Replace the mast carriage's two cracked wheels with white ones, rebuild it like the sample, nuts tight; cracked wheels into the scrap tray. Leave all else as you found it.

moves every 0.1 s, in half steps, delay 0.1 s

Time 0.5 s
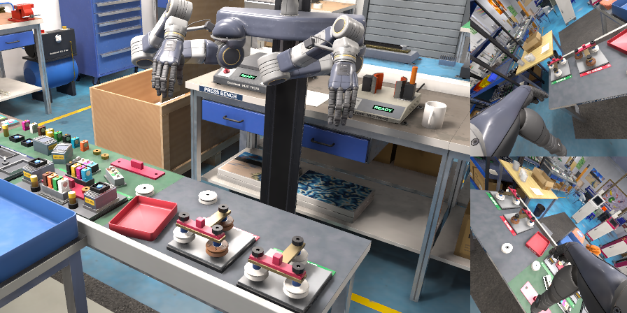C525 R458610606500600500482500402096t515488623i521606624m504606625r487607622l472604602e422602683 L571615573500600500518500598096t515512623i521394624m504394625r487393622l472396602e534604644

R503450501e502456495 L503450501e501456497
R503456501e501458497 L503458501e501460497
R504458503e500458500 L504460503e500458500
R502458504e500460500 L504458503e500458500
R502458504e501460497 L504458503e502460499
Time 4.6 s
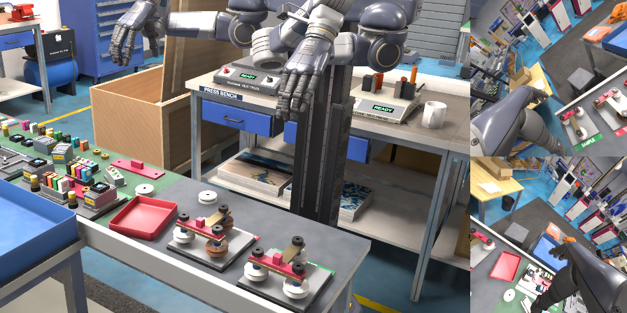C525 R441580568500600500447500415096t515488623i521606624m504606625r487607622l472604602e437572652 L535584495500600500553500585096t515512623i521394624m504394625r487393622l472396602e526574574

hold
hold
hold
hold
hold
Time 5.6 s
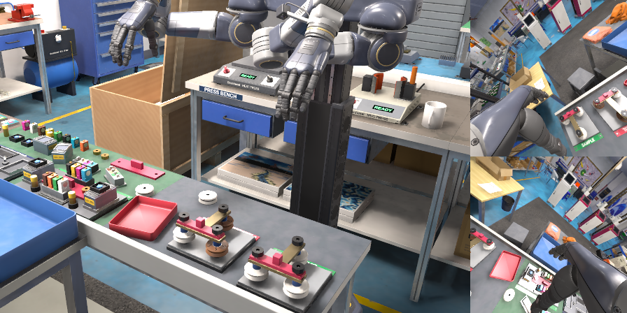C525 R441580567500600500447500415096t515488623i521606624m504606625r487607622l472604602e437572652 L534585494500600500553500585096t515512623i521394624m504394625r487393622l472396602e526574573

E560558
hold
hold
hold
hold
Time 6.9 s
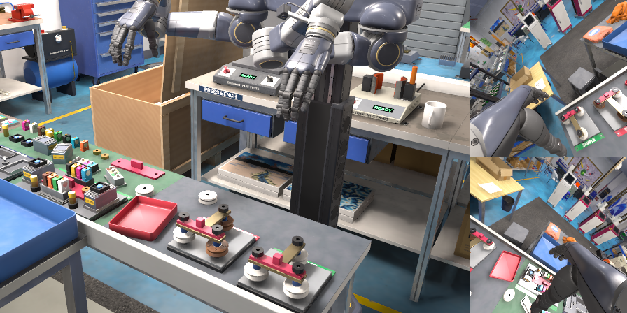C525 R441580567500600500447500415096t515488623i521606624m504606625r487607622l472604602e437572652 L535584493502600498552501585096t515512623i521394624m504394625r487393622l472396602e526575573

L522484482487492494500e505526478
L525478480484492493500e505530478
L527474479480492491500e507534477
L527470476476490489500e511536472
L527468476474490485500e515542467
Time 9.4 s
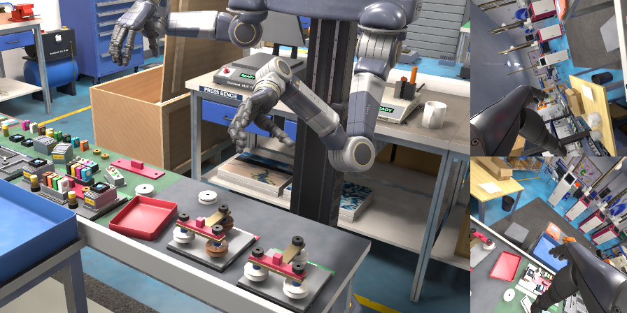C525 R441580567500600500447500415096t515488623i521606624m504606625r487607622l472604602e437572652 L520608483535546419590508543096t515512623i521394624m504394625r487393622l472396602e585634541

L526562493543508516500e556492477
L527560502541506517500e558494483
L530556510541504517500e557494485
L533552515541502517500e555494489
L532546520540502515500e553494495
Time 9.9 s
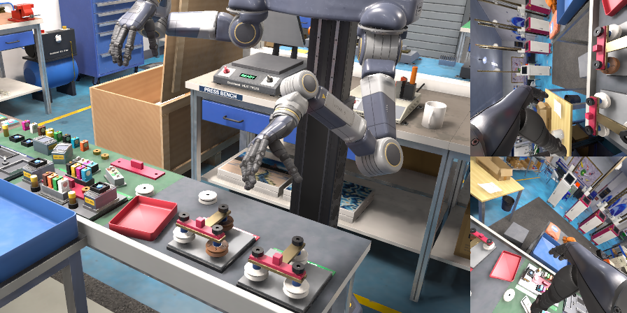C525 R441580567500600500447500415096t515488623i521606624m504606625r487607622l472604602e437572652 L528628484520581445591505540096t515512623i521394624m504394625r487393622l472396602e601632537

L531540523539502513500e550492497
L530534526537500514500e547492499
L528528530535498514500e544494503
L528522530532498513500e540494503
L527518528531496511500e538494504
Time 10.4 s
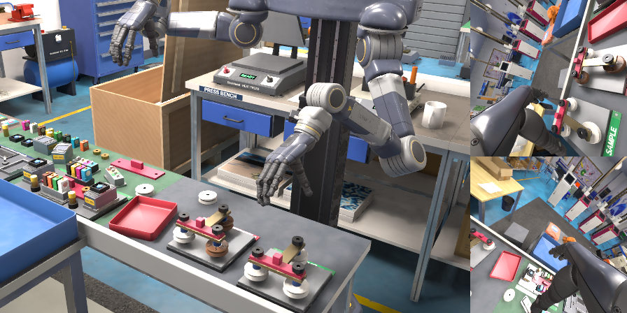C525 R441580567500600500447500415096t515488623i521606624m504606625r487607622l472604602e437572652 L535638492509596475591503542096t515512623i521394624m504394625r487393622l472396602e615631538

L528512525527494509500e534494505
L527506521522494509500e530494507
L527504516519494507500e528496506
L522502512515494505500e522496505
L518500510512496504500e517496504
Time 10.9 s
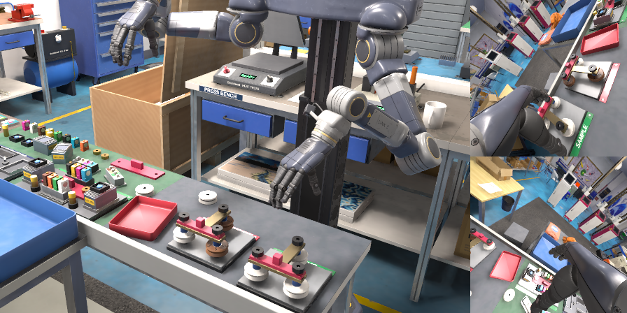C525 R441580567500600500447500415096t515488623i521606624m504606625r487607622l472604602e437572652 L541640498502600494588501547096t515512623i521394624m504394625r487393622l472396602e623630540

L514500508509496504500e514496503
L510500505
hold
hold
hold
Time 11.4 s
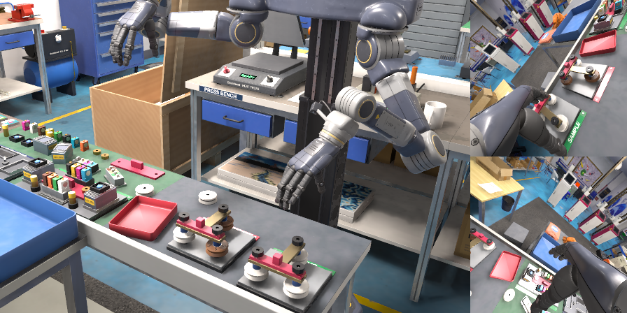C525 R441580567500600500447500415096t515488623i521606624m504606625r487607622l472604602e437572652 L543640499500600500587500549096t515512623i521394624m504394625r487393622l472396602e625630541

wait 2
L502498503
hold
L504498502
hold
L501498502501500502500
L501500502
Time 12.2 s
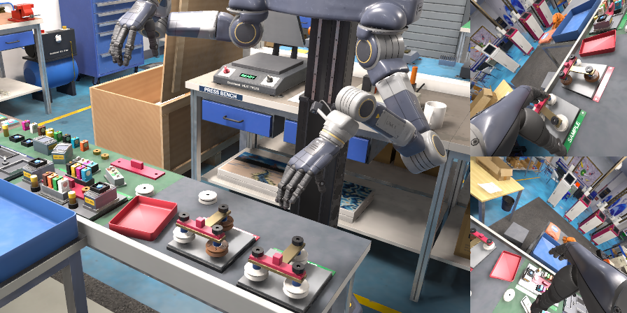C525 R441580567500600500447500415096t515488623i521606624m504606625r487607622l472604602e437572652 L543640500500600500587500549096t515512623i521394624m504394625r487393622l472396602e625630541

Lr500502500
Li501500500m501500500r500520501l501508504
Li502500500r501552487l503537506
Lm502500500r502563458l507561486
Li502500500r502544447l506556457
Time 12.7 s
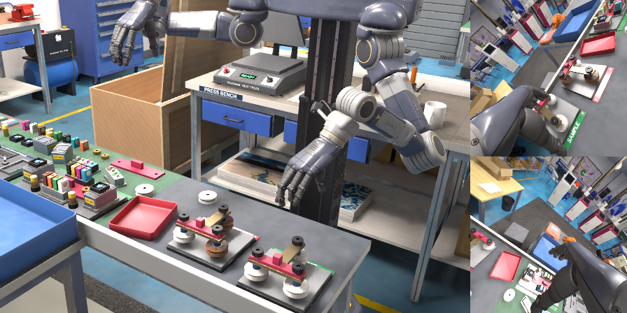C525 R441580567500600500447500415096t515488623i521606624m504606625r487607622l472604602e437572652 L543640500500600500587500549096t515512623i523395624m505394625r488444609l473433608e625630541

Lr502516459l505528452
Lr501502485l501504470
Lr500500498l500499493
Lr500500497l500500497
Rr500499500 Lr500500498l500500498
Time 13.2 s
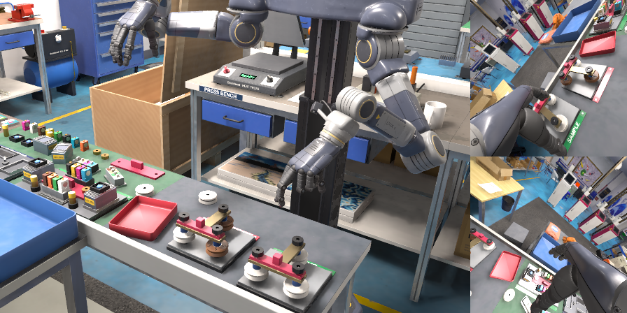C525 R441580567500600500447500415096t515488623i521606624m504606625r487607622l472604602e437572652 L543640500500600500587500549096t515512623i524395624m506394625r490460568l479461561e625630541

Ri501500500m501500500r500480501l501492504 Lr500500498l500500498
Ri502500500m502500500r501448487l503463506 Lr500500498
Rr502436457l507439486
Ri502500500r502456447l507444457
Rr502484459l505471452
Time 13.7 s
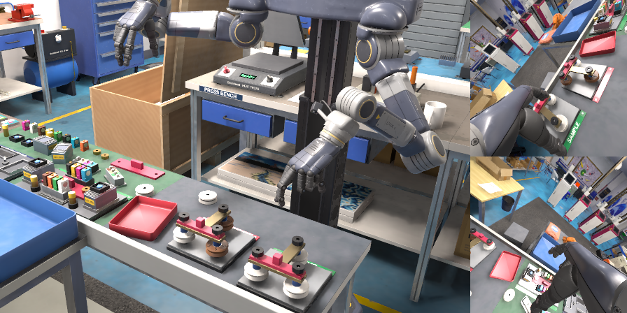C525 R441580567500600500447500415096t515488623i523605624m506606625r489540577l480539579e437572652 L543640500500600500587500549096t515512623i524395624m506394625r490460566l479461560e625630541

Rr501498485l501495470
Rr500500498l500501492
R503502501t500504501i500493501m500496500r500500497l500501497 L498498501t500496501i500507501m500504500
R503520498500506500500t500512501i500485501m500488500 L483502499500508500500t500488501i500515501m500512500
R506542494500512500500t500511501i500486501 L463506497500518500500t500489501i500514501m500512500
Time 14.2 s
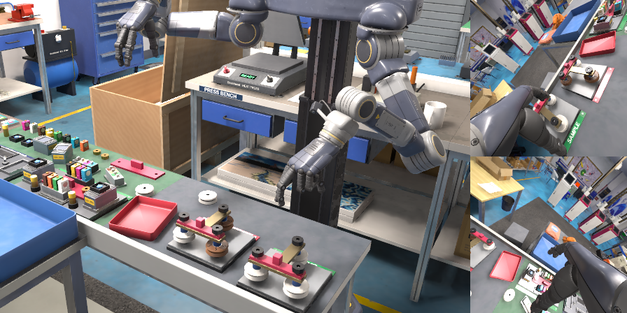C525 R441583566500600500444500417087t515495624i524594626m506599625r490540567l479539560e437573652 L540641499500600500589500545086t515505624i524406626m506401625r490460566l479461560e624629540

R505568490500520500500t500513500i500489500m500488500 L439508493500532500500t500487500i500511500m500512500
R507588484500530500500t500512500i500489500m500488500e499534491 L419512492500544500500t500488500i500511500m500512500
R508602483500538500500t500513500i500489500m500488500e500530486 L405514491500554500500t500487500i500511500m500512500
R508608483501542502500t500514500i500489500m501488500 L400516492500562500500t500486500i500511500m500512500
R510608482499544503500t500512500i500488500m501488500 L402514491499562503500t500488500i500512500m500512500
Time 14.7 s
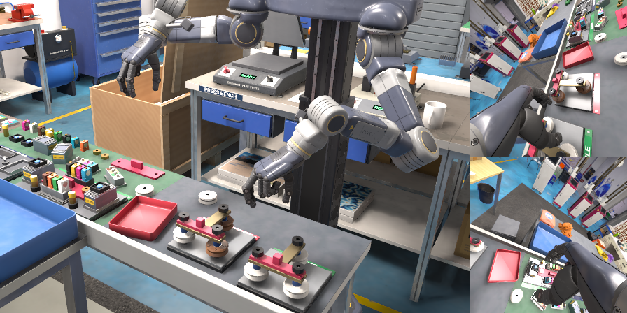C525 R443610561500600501421501439051t515514624i524578626m506581625r490540566l479539559e437582648 L516645497501600501600499498050t515486624i524422626m506419625r490460566l479461560e610619526

R510610482498544501500t500510500i500495500m500488500 L408516492499558503500t500490500i500505500m500512500
R510606482500542500500t500503500i500494500m500495500e505546455 L419514495499548503500t500497500i500506500m500505500
R509602485500538500500t500502500m500495500e509542454 L431514496499538503500t500498500m500504500
R509588487498530501500t500503500m500498500e513542461 L450514496498526501500t500497500
R508574490499524503500t500508499i499495499m500495499r500500499e512538471 L468514499498516501500t500492499i499504499m500505499r500500499l500500499
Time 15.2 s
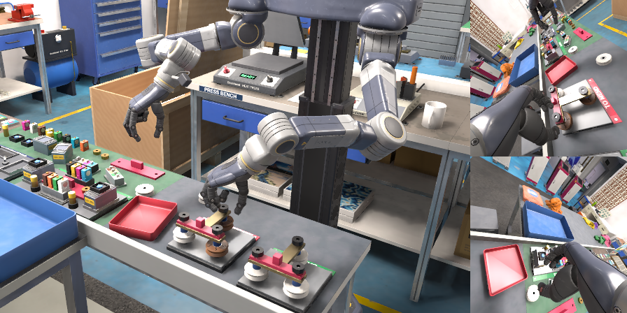C525 R445635557500600500405500468036t515521624i524571626m506571625r490540566l479539559e439595637 L498648495501600500593500463035t515479624i524429626m506428625r490460566l479461560e586609520

R506558494501516502500t500502500i500500499m500499500e511530476 L487508501t500498500i500500499m500501500r500499500l501500500
R504542495500510500500i500501500e509522485 L498502501500502500500i500499500r500500501l501500500
R503522498e505512492 Lr500500501l500500501
R503506501500502500500t500499500 Lt500501500
hold
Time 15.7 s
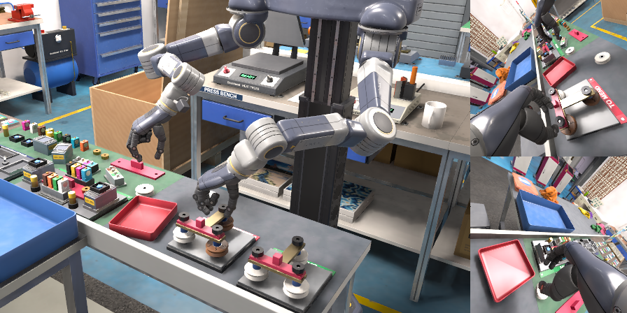C525 R445646555500600500403500477033t515523624i524571626m506570625r490540566l479539559e441600634 L495650495501600501592500460033t515477624i524429625m506430625r490460566l479461560e583608520

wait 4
R504496502
hold
R503498501
hold
L501500502
L500514500
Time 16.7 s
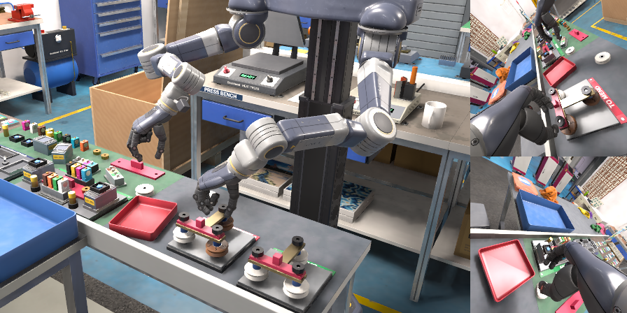C525 R446645555500600500403500477033t515523624i524571626m506570625r490540566l479539559e441600634 L495650495501600500592500460033t515477624i524429626m506429625r490460566l478461560e583608520

L502528499
L502538499
L502540499
L502534499
L501524502
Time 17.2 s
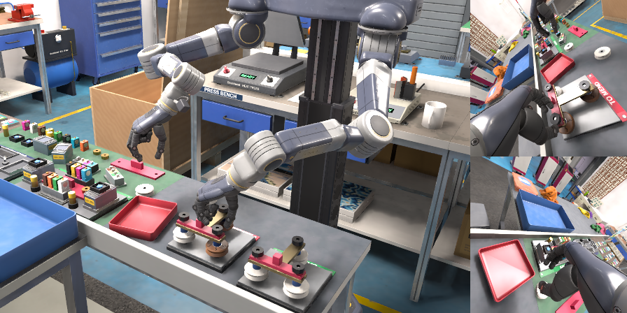C525 R446645555500600500403500477033t515523624i524571626m506570625r490540566l479539559e441600634 L495659494501600501592500460033t515477624i524429626m506429625r490460566l478461560e582611522

L501512502
hold
L503498501
hold
Lt500496500i500505500m500504500
Lt500495500m500505500
Li500506500m500505500
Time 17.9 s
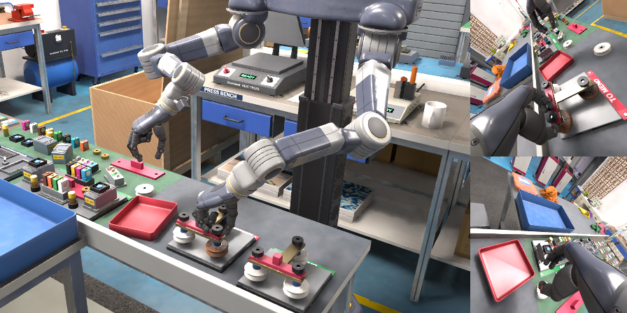C525 R446645555500600500403500477033t515523624i524571626m506570625r490540566l479539559e441600634 L495661494501600500592500460027t515474624i524433626m506432625r490460566l478461560e582612522

Lt500496500i500506500m500505500
Lt500501500i500506500m500505500
Li500504500m500505500
Lt500499499i500502499m500501499
Lt501486497i499506498m500504498r500500498l500500498
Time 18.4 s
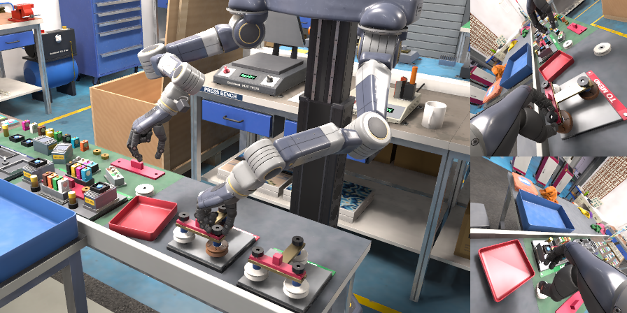C525 R445645555500600500403500477033t515523624i524571626m506570625r490540566l479539559e441600634 L495661494500600500592500460022t515474624i524437626m506438626r490460566l478461560e581612522

Lt502475492i498511496m500509495r500500497l501500497
L504498502t503469489i498515495m500513494
L502498503500494500500t503472489r500500497l501499497
L503498501500464500500t502472489i497516494m499514494r500500497e533516503
L504500502500432500500l501500498
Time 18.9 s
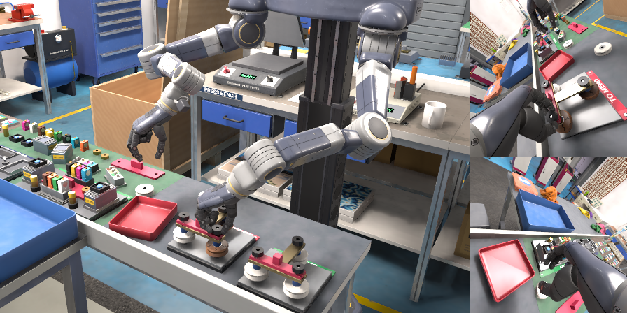C525 R445645555500600500403500477033t515523624i524571626m506570625r490540566l479539559e441600634 L495661494501600501594499465017t516470624i525438625m507438625r490460563l479460556e585614523

L504498502498418501500r500500497l500500498
L503498501498414501500t508473490l500500498
L503498498500412500500
L503498498500412500500t514473490i497513495m500515493r500499497l500499498
L503498498500414500500
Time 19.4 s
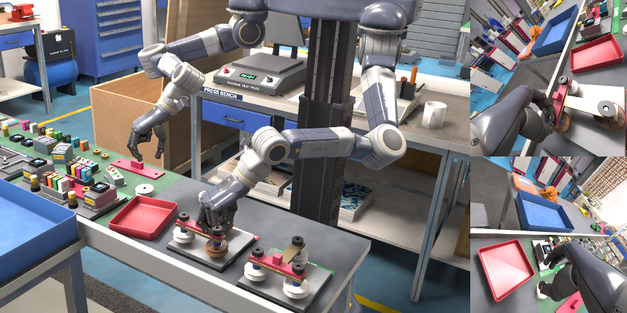C525 R445645556500600500403500477033t515523624i524571626m506570625r490540566l479539559e441600634 L495661494500600501591500541016t510469623i524439625m506437625r490460560l479460554e593622527

L503498501500420500500t509475491i497513495m500513494l500499498e470508512
L502498503498448501500t506472489i497516494m499513494r499499499
Ll500499499
Lr500499499
Lt503479493i497512496m500509496r500499499l500499499
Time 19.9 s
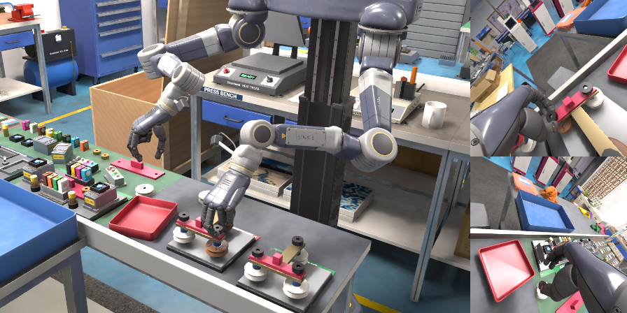C525 R446645555500600500403500477033t515523624i524571626m506570625r490540566l479539559e441600634 L496661494499600500563501578016t516470624i525438625m506439625r490458557l478458551e589624530

Lt503481494m500508497
Lr500498499
L499498503
L500498504
Lt504479493m500509496
Lt504476491i498514495m500511495
Lt504473490i497516494m500512494
Lt504472489m500513494
Lt502486496i498508498m500506498
Lt500501500i501500500m500500501
Lt500502500i500499500m500498500
Lt500503500i500497500m500497500
Lt501503500i499496500m500497499
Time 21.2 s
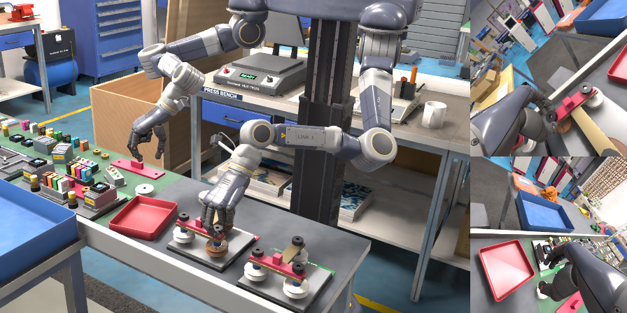C525 R446645555500600500403500477033t515523624i524571626m506570625r490540566l479539559e441600634 L495661494500600500563501578022t515473624i524436626m505436626r490457556l478458550e589624529

Lt500506500i500493500m500493500r500501502l500501501
Lt500504500m501493499r500504504l501503503
Li500497499m501495500r500501505l500502504
Lm501499500r500503505l501502506
Lr500500506
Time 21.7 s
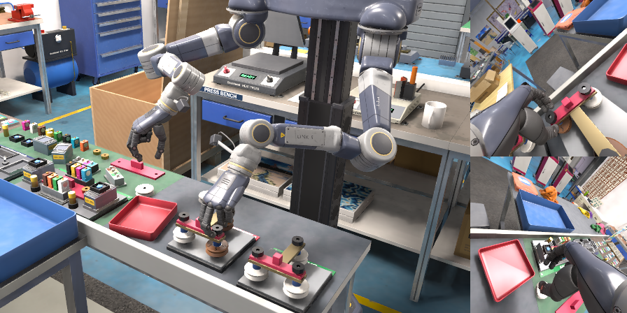C525 R445645555500600500403500477033t515523624i524571626m506570625r490540566l479539559e441600634 L495661495500600500563500578033t516477624i524429625m506429625r490459560l478460554e589624530

L503500489l501500504
L503498467r500499503l500500502
L497498473r500500502l500500502
L492498503t499497500
L482498521
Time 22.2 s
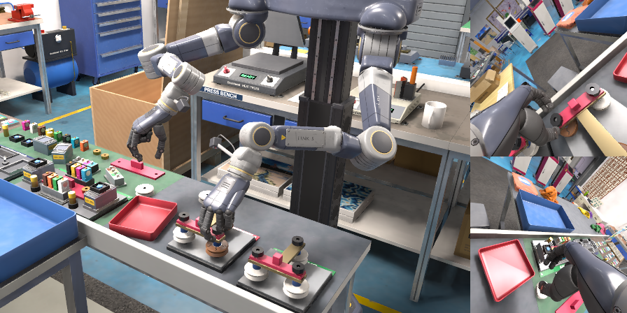C525 R446645555500600500403500477033t515523624i524571626m506570625r490540566l479539559e441600634 L495661490500600500563500578037t515482625i524429625m507429625r490460565l479461559e588623529

L470498519t501494500
L463496505500500500500t503493500
L467498485t504491499
L484498470t503490499
L503498463t501491498
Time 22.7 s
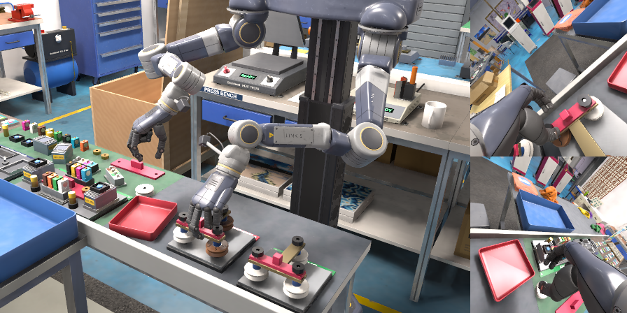C525 R445645556500600500403500477033t515523624i524571626m506570625r490540566l479539559e441600634 L487661491500600500563500578034t517479625i524429625m507429625r490460566l479461559e581620528

L520498468t499493499
L538498481t497497499e526502493
L540498501t497501500
L535500518t496505501
L520500532t497509502
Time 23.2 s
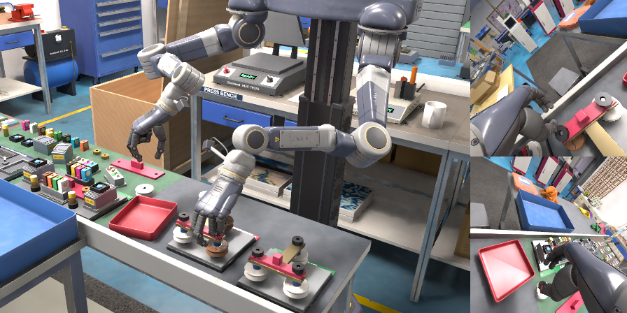C525 R445645555500600500403500477033t515523624i524571626m506570625r490540566l479539559e441600634 L493661486500600500563500578022t516467622i524429625m507429625r490460566l479461559e587621527

L502502541t499511502
L482500539t502512502
L464500530t506510502
L460500508t509505501
L465498486t508499501
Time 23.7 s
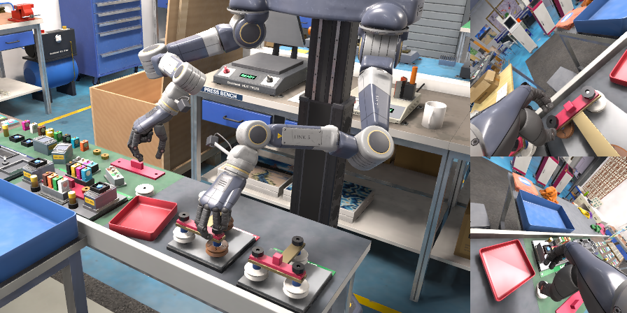C525 R446645556500600500403500477033t515523624i524571626m506570625r490540566l479539559e441600634 L490661493500600500563500578040t513485625i524429625m507429625r490460566l479461559e584621529

L480498472t506495500
L501498464t503492500
L520498468t500491499
L537498479t496491499e526502493
L546502497t493496499
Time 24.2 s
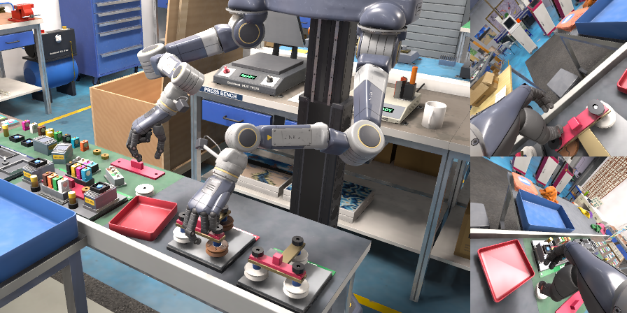C525 R445645556500600500403500477033t515523624i524571626m506570625r490540566l479539559e441600634 L488661486499600500563500578031t524475624i524429625m507429625r490460566l479461559e583619527

L545504519t491503500
L522506538t490509502
L484508553t493515503
L472506560t498518503
L491504569t506520504
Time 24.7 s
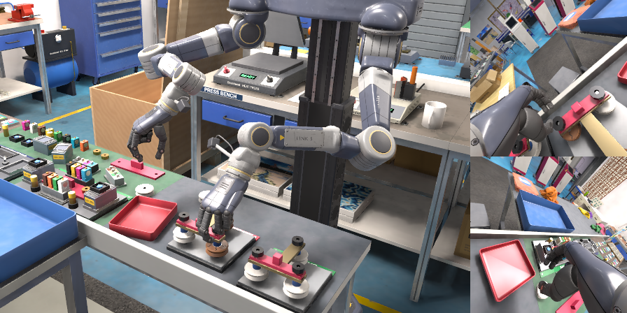C525 R446645555500600500403500476033t515523624i524571626m506570625r490540566l479539559e441600634 L493661491500600499562501578021t499466620i524429625m507429625r490460566l479461559e586622529

L520504554t513520505
L549500495t514507502e543512504
L543500459t506497500e531496492
L508502452t503493500e493482485
L472500475t500493499i499502500
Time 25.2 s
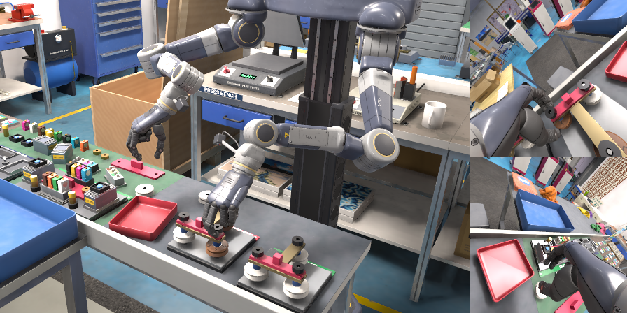C525 R445645556500600500403500477033t515523624i524571626m506570625r490540566l479539559e440600634 L498661493500600500563500578039t516483625i524428625m507429625r490460566l479461559e591624529

L451498517
L464496544
L494496554t505493500
L530500529t503495500
L556500484t501499500
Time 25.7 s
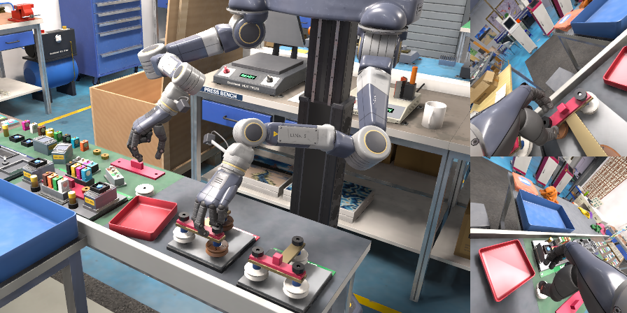C525 R445645556500600500403500477033t515523624i524571626m506570625r490540566l479539559e441600634 L492661498500600500563500577033t515477624i523429625m507429625r490460566l479461559e588625531

L544498468e532500494
L502498485m499504499
L479498501
L484498505
L497498502
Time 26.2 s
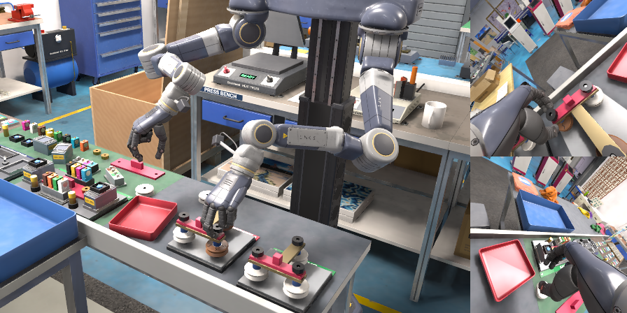C525 R446645555500600500403500477033t515523624i524571626m506570625r490540566l479539559e441600634 L495661494500600500563500578032t515477624i523429625m506430625r490460566l479461559e589624529

L501498502
hold
hold
hold
L503500498
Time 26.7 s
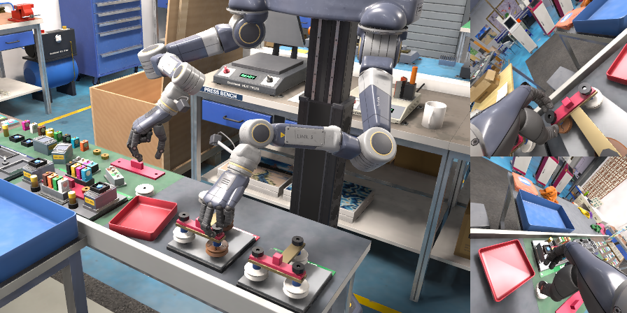C525 R446645555500600500403500477033t515523624i524571626m506570625r490540566l479539559e441600634 L495661494500600500563500578032t515477624i523429625m506430625r490460566l479461559e589624529

hold
hold
hold
L505500482
L504500469
